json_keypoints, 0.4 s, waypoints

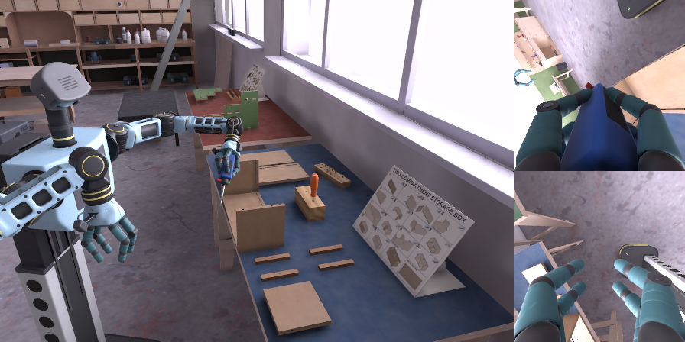R 350 -314 1190, 13 -8 -99, -99 1 -13, 40, tips 19 -28 131, 19 28 131, -19 28 131, -19 -28 131. L 470 329 1096, -1 -81 -59, 39 54 -75, 15, tips 21 15 128, 19 -16 130, -19 -16 129, -19 18 129. Base. Camera 785 -965 1735, -13 89 -43, 99 15 -1
{"right": {"points": [334.8, -304.2, 1308.4, 380.0, -314.2, 1193.7, 320.9, -313.3, 1185.9], "thumb": [19.1, -27.8, 131.2], "index": [18.6, 28.0, 130.9], "middle": [-18.6, 27.8, 131.2], "ring": [-18.6, -27.8, 131.2]}, "left": {"points": [471.1, 425.6, 1167.1, 476.3, 337.9, 1083.5, 462.7, 319.2, 1109.5], "thumb": [21.0, 15.0, 128.2], "index": [18.6, -16.0, 129.6], "middle": [-18.6, -15.8, 129.0], "ring": [-18.6, 18.0, 129.5]}, "base": [0.0, 0.0, 0.000]}

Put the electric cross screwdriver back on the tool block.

{"right": {"points": [355.9, -379.4, 1246.8, 384.9, -390.5, 1127.0, 328.0, -370.6, 1126.5], "thumb": [19.1, -28.5, 130.9], "index": [18.6, 28.1, 130.8], "middle": [-18.6, 27.8, 131.3], "ring": [-18.6, -27.7, 131.3]}, "left": {"points": [515.5, 436.4, 1199.2, 518.9, 400.0, 1084.4, 510.8, 382.6, 1091.5], "thumb": [18.4, -22.8, 99.3], "index": [18.6, 34.6, 75.8], "middle": [-18.6, 34.5, 76.9], "ring": [-18.6, -33.8, 76.5]}}
